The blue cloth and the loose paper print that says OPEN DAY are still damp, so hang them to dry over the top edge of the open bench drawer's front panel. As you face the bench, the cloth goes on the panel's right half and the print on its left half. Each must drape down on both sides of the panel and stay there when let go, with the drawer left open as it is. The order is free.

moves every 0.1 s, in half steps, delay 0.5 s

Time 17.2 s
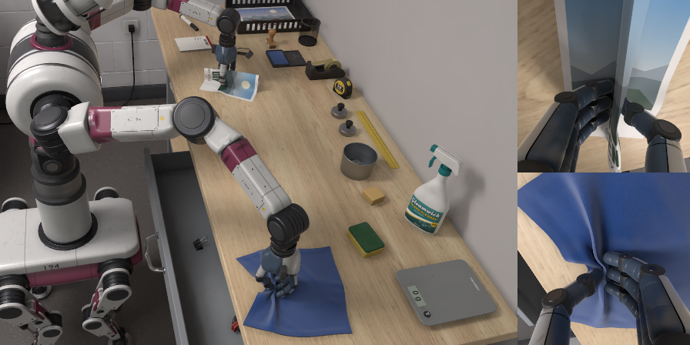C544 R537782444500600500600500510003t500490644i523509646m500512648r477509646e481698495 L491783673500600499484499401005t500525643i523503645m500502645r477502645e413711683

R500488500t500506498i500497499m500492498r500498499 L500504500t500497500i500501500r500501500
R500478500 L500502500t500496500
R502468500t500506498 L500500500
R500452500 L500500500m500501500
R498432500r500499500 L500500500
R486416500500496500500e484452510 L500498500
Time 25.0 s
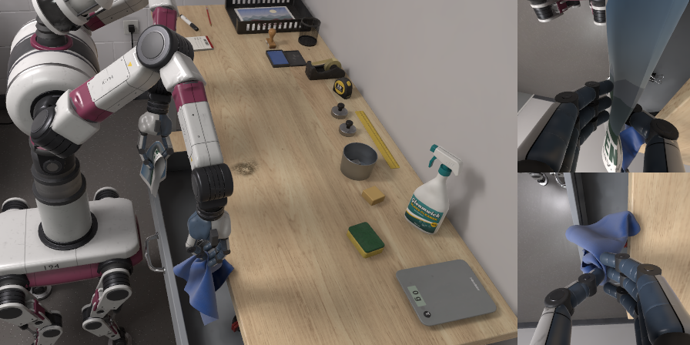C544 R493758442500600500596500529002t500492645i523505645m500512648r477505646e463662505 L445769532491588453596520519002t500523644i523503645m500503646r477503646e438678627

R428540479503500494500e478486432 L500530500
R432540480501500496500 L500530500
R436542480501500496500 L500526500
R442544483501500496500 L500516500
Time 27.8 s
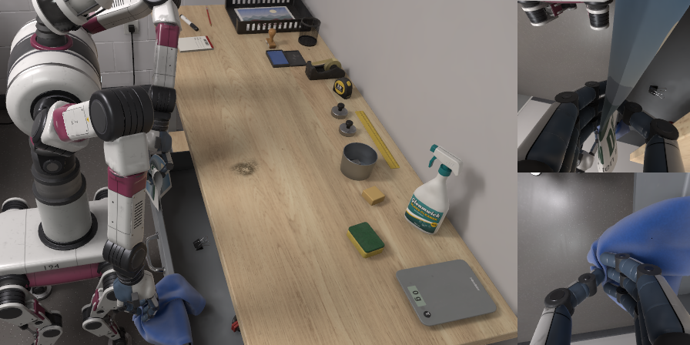C544 R455798430509600503595490529002t500492645i523505645m500512649r477505646e448664453 L445782532491588453596520519002t500523644i523503645m500503646r477503646e441684622

hold
hold
hold
hold
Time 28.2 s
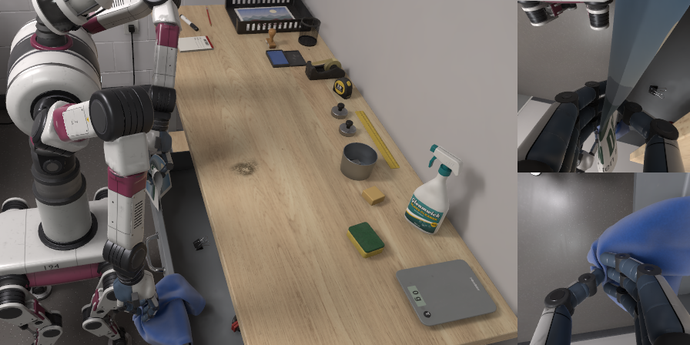C544 R455798430509600503595490529002t500492645i523505645m500512649r477505646e448664453 L445782532491588453596520519002t500523644i523503645m500503646r477503646e441684623

hold
hold
hold
hold
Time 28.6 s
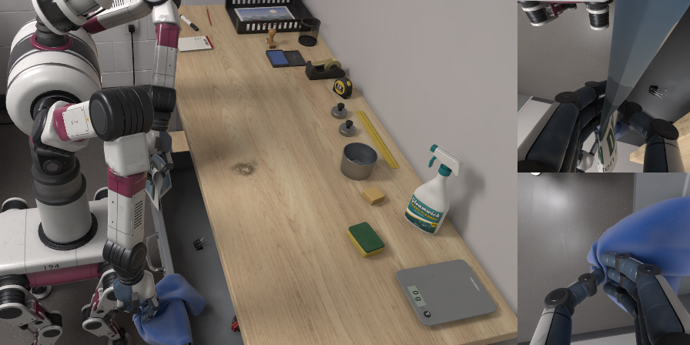C544 R455798430509600503595490529002t500492645i523505645m500512649r477505646e448664453 L445782532491588453596520519002t500523644i523503645m500503646r477503646e441684623

hold
Le504514511
Le511534524
Le513548532
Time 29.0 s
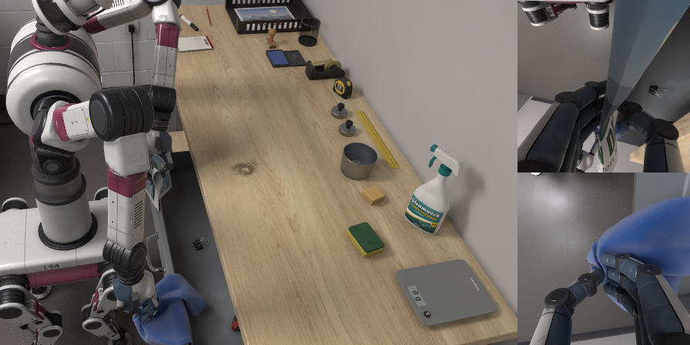C544 R455798430509600503595490529002t500492645i523505645m500512649r477505646e448664453 L445782532491588453596520519002t500523644i523503645m500503646r477503646e441684623

Rt500505498i500501500m500492497r500501500 Li500499500m500499500r500499500e512548528
R494494499t500494500i500510501m500502498r500510501 L502504500502500498500t500508501i500484503m500484503r500484503
R490488497t500479501i500523502m500516499r500523502 L502510500507498497500t500520501i500462503m500466503r500466503
R488488496t500472500i500527501m500521498r500521501 L502516500513496496500t500526501i500459502m500455501r500455501e501488470
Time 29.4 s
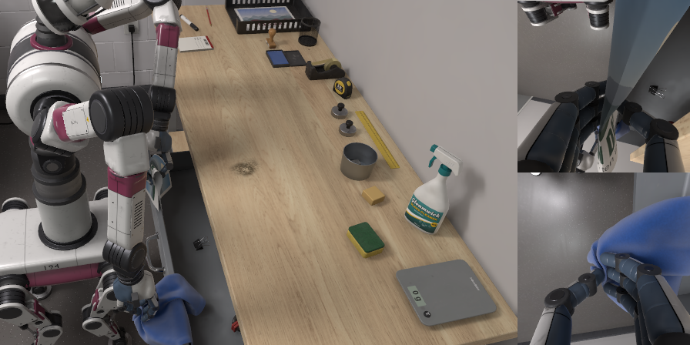C544 R455798430509600503595490529002t500492645i523505645m500512649r477505646e448664453 L445782531491588453596520519002t500523644i523503645m500503646r477503646e442687625

R488488496t500476500m500519499r500520500 L504522499517496495500t500523500i500464499e504496462
R488488496i500512499m500512499r500513499 L506524499519496495500t500513500m500478498r500478498
R490482497e511492524 L504524501519496495500i500489498r500490498
R494466499i500503500r500504500e523486548 L504518501517496495500m500495499
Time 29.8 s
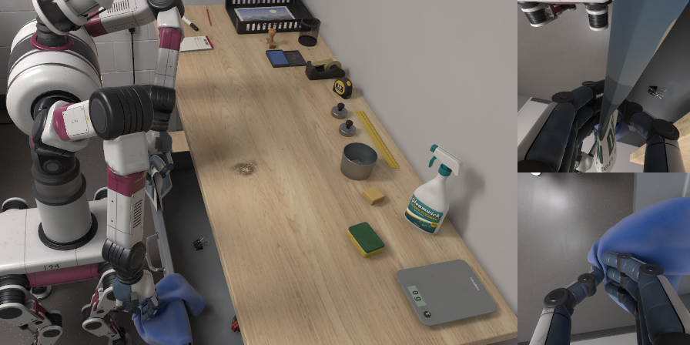C544 R454797430509600503595490529010t500487645i523514647m500515647r477514647e447663454 L445783532492589455596519520022t500529645i523488648m500489648r477489648e444692627

R502444500e526478571 L502508502513498496500
R515422506499500504500e530472598 L499484508509500497500
R527410510499500508500e534478619 L498456514506500499500
R539412512497500510500e538492623 L497432522508498499500
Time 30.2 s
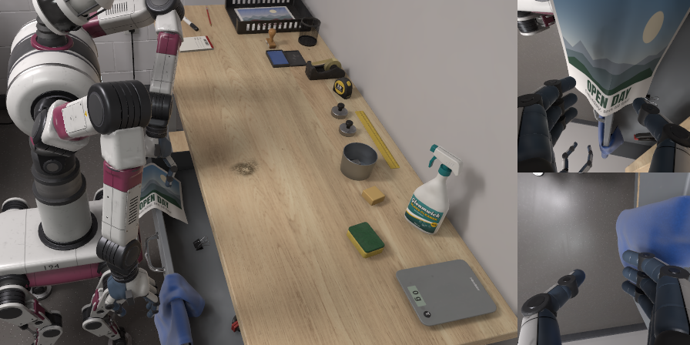C544 R452794429510600503595490529051t500465645i523533647m500534646r477533647e447662454 L446787532496594465596513524076t500549645i523454648m500455648r477455647e444691621

R545424513496500512500 L493424533510498500500
R539442512498500510500 L491424547510500500500e466440535
R525462508499500508500 L486432563512500500500
R512482502 L487440575512500498500
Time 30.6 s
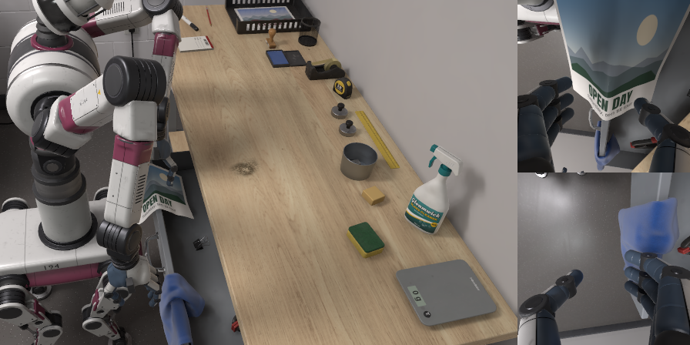C544 R454778430507600502595492529054t500463645i523535647m500535646r477535647e453656476 L447785533499596473596508526080t500550645i523452647m500452647r477452647e443686616

L488450579510500498500
R500500500 L487456575510500498500
L488460567510500500500
L492470551
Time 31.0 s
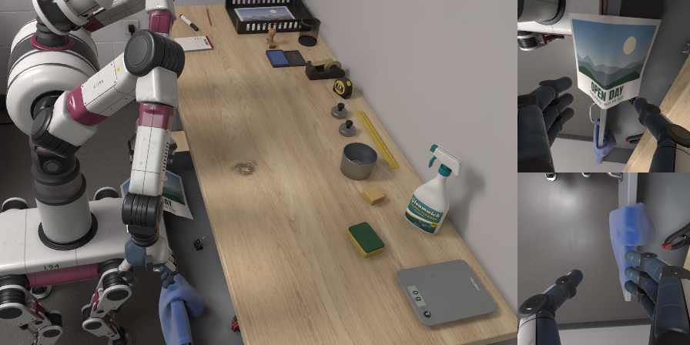C544 R462765433500600500596500529054t500463645i523535647m500535646r477535647e458657495 L445769544500598481596505528080t500550645i523452647m500452647r477452646e436674624

L495482534504500501500
L498492516
hold
L500500500502500500500
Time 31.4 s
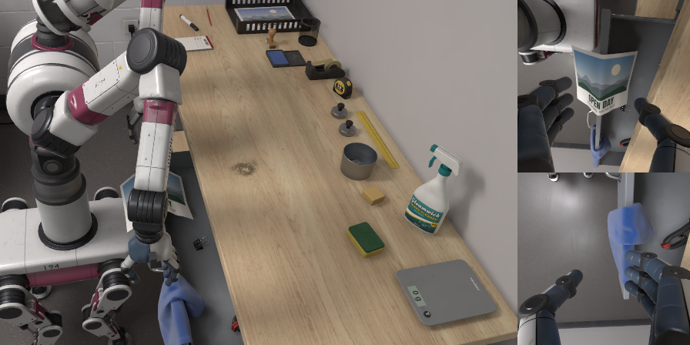C544 R462765433500600500596500529054t500463645i523535647m500535646r477535647e458657495 L442759560502599488596501528080t500550645i523452647m500452647r477452646e427666637

hold
hold
hold
hold
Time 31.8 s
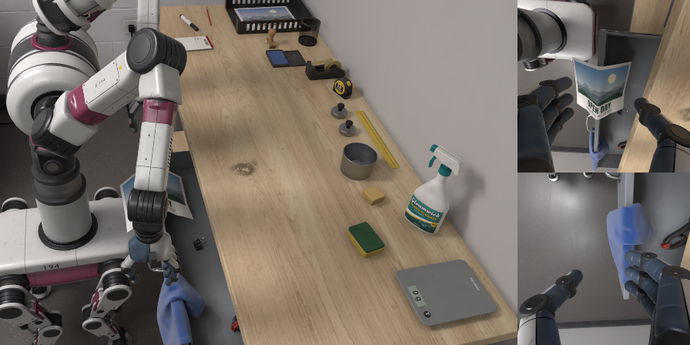C544 R462765433500600500596500529054t500463645i523535647m500535646r477535647e458657495 L441756564502599489596501528080t500550645i523452647m500452647r477452646e425665641

hold
hold
hold
hold
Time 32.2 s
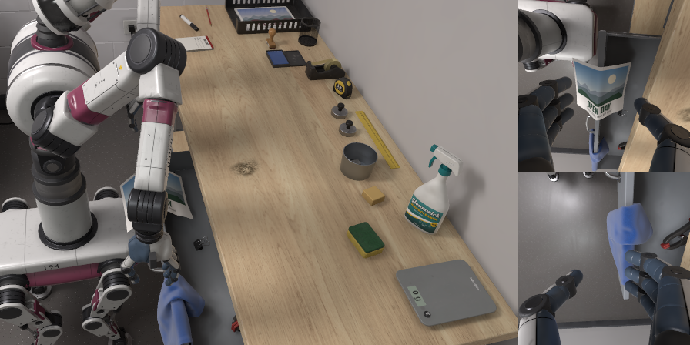C544 R462765433500600500596500529054t500463645i523535647m500535646r477535647e458657495 L441756564502599490596501528080t500550645i523452647m500452647r477452646e425665640

hold
hold
hold
hold
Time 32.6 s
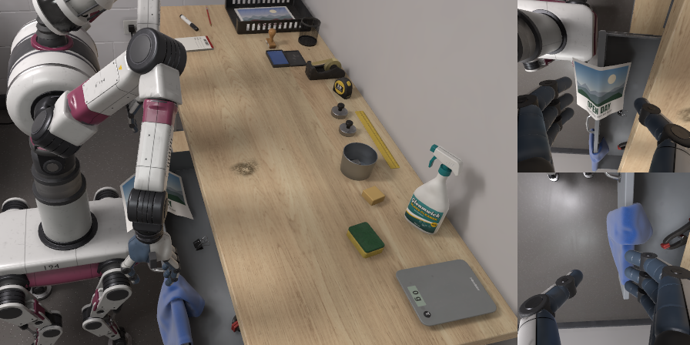C544 R462765433500600500596500529054t500463645i523535647m500535646r477535647e458657495 L441756564502599490596501528080t500550645i523452647m500452647r477452646e425665640

hold
hold
hold
hold
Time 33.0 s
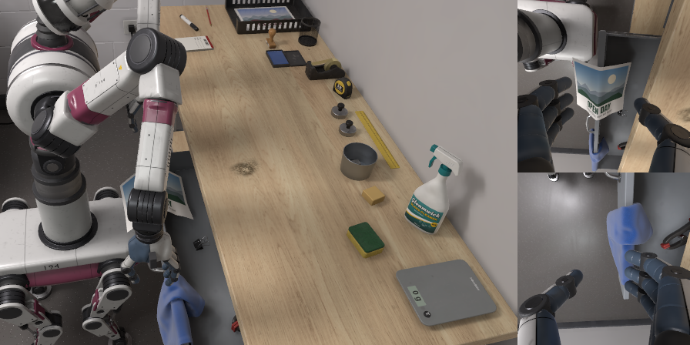C544 R462765433500600500596500529054t500463645i523535647m500535646r477535647e458657495 L441756564502599490596501528080t500550645i523452647m500452647r477452646e425665640

done
